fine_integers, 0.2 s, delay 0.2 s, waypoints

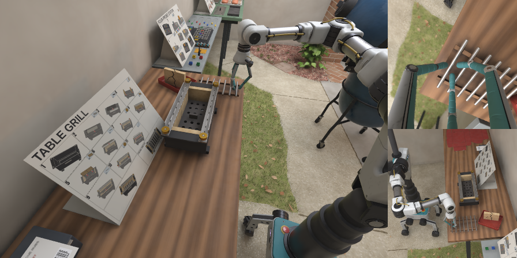R 524 -511 886, 0 0 -100, 99 14 0, 25, tips 0 -19 199, 16 9 199, -16 9 200. Base. Camera 447 443 1462, 22 -68 -70, -94 -34 3
52401,-51053,88611,-20617,-23648,34,2510,0,-1926,19927,1619,949,19942,-1645,916,19952,0,0,0

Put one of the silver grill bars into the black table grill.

52385,-51008,87648,-20617,-23650,19,2484,0,-1921,19981,1607,951,19947,-1498,864,19955,-1,47,1
